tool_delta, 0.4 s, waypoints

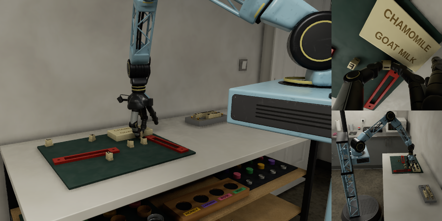R -111 344 1145, 2 100 5, 36 -5 93, 18, tips 0 -22 175, 30 118 163, 0 19 178, -30 118 162. Base. Camera 395, 0 21 98, 100 -2 0

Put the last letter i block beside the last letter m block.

R493516462499500496485t500504499i500487509m500494498r500487509 B500500500
